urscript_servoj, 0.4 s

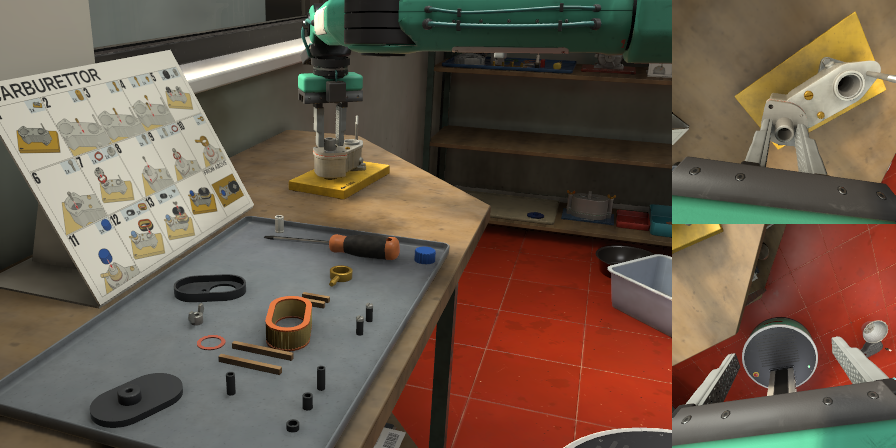R joints 101 37 -86 115 -77 96 -101, 487 -118 259, 0 0 -100, 0 -100 0, 110. L joints 89 23 -96 68 91 -83 10, 726 139 96, 1 0 -100, -58 -81 0, 28. Torso joints 578. Base. Camera -62 1171 404, 56 -75 -34, -80 -60 1
servoj([1.7690, 0.6454, -1.4939, 2.0109, -1.3451, 1.6794, -1.7568]) # right
rq_move(0) # right
servoj([1.5482, 0.3978, -1.6714, 1.1862, 1.5860, -1.4521, 0.1710]) # left
rq_move(191) # left
set_torso([0.578])
set_base([0.000, 0.000, 0.0000])

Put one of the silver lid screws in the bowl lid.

servoj([1.7711, 0.6441, -1.4927, 2.0108, -1.3429, 1.6809, -1.7554]) # right
servoj([1.6014, 0.4677, -1.6585, 1.2841, 1.6115, -1.4994, 0.2862]) # left
set_torso([0.577])
set_base([0.000, 0.000, -0.0002])
